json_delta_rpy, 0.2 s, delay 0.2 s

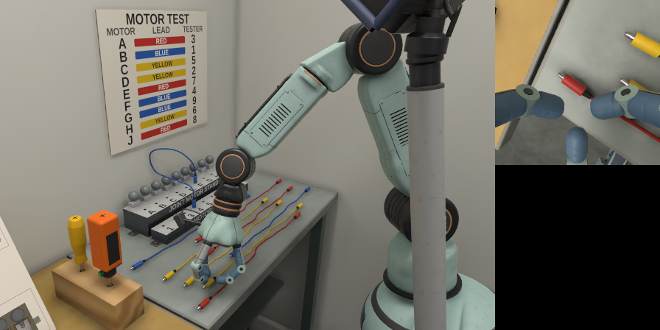R 306 311 51, 2 35 -94, -3 -94 -35, 24, tips 0 -20 132, 17 10 133, -18 10 133. Base. Camera -106 853 587, 48 -79 -37, -85 -53 3

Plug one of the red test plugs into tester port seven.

{"arm": {"position": {"x": 0.1, "y": 8.6, "z": -16.6}, "rotation": {"roll": 0.1, "pitch": 0.2, "yaw": 0.2}}}
